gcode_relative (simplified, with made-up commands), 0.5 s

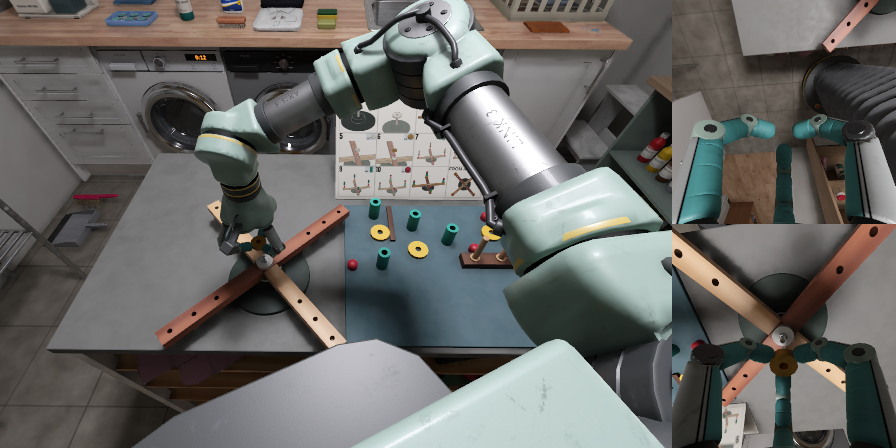R 495 -43 119, 0 0 -100, 88 48 0, 24, tips 0 -20 132, 18 9 131, -18 9 131. L 382 320 294, 0 0 -100, 3 -100 0, 22, tips 0 19 133, 17 -10 133, -16 -10 133. Base. Head -24 50. Camera 97 -29 627, 59 -26 -77, -40 -92 0

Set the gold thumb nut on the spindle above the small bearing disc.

T1 G91 G1 X-0.6 Y-0.7 Z-28.5 A0.0 B0.0 C0.0 S8.9
T2 G91 G1 X0.0 Y0.0 Z0.0 A0.0 B0.0 C0.0 S22.4
